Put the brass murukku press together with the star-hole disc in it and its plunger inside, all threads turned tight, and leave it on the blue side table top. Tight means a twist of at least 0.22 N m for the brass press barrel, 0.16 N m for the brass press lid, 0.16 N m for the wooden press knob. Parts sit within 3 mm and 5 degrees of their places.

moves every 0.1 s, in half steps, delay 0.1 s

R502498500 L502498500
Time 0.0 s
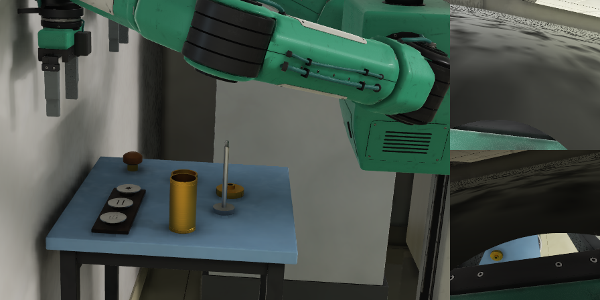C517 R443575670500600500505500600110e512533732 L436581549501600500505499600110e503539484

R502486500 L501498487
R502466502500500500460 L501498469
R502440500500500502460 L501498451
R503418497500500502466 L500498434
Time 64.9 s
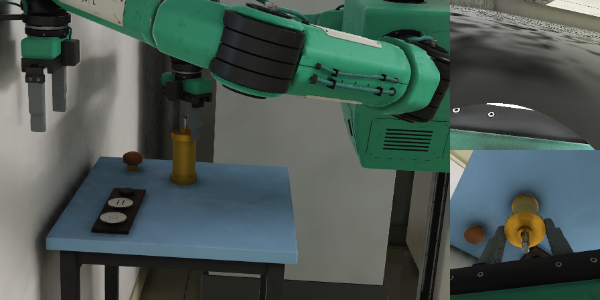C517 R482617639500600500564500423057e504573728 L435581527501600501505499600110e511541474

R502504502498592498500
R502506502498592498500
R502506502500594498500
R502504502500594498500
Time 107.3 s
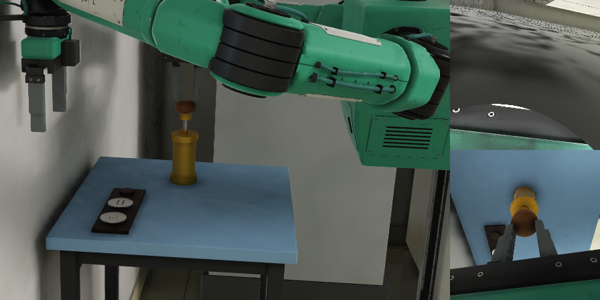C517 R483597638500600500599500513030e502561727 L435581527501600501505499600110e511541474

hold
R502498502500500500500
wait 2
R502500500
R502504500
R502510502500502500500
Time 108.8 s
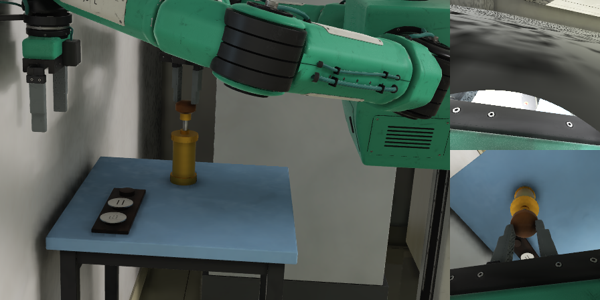C517 R483598638498600499589501454031e503562727 L436581527500600501505499600110e511541474

R502536502499576496500
R504536501499574496500
R504538501499570496500
R502536502497566497500
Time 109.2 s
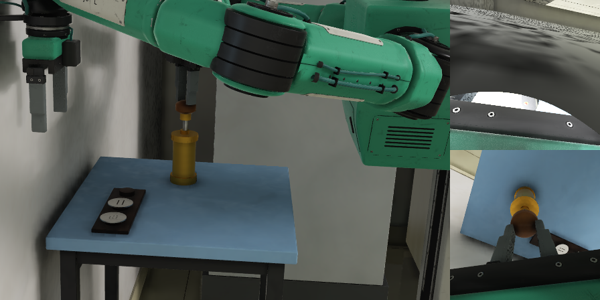C517 R483598638498600500550501414031e502561726 L436581527500600501505499600110e511541474

R502536500497564497500
R502536500497564497500
R502536502497564497500
R504536501497560497500
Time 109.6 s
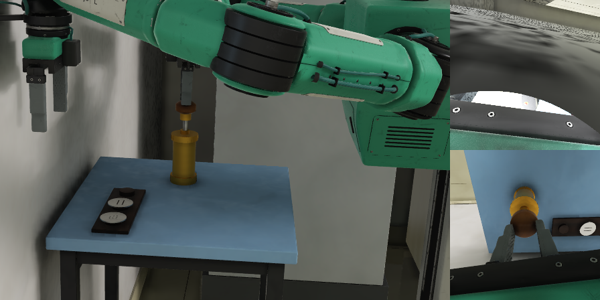C517 R482598638498600500504500400032e502561726 L436581527500600501505499600110e511541474

R504536499499546496500
R500500502500498500500
hold
hold
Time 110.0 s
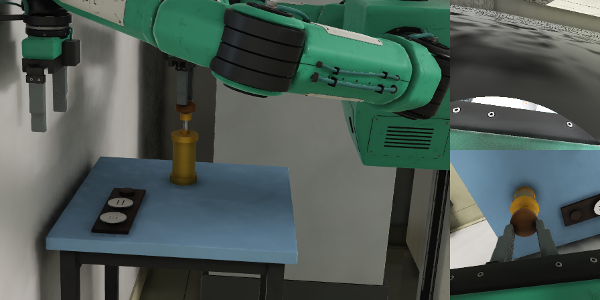C517 R482597638499600501479501402030e502560726 L435581527501600500505499600110e511541474

hold
hold
L502500502
hold
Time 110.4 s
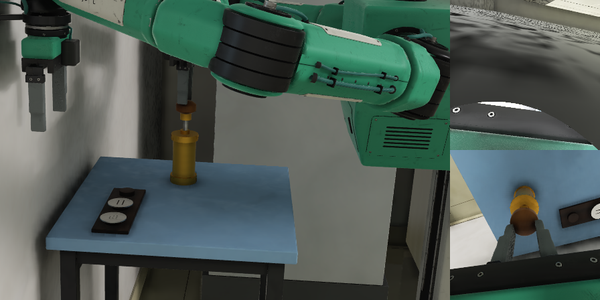C517 R482598638498600500482500402031e502561726 L435581527501600501505499600110e511541474

R506488499
R508470498497500497540e500478498
R518444496497500497540e502450498
R532426495500500500540e506424499
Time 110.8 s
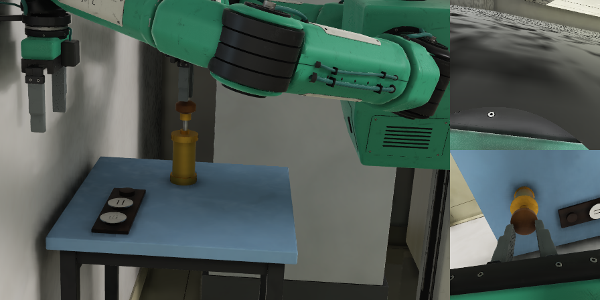C517 R482595638500600500482500402032e502558726 L435581527501600501505499600110e511540473

R539426491500500500540e505432493
R537436492500500500538e502454491
R527454494e503466493
R518470496e506468499
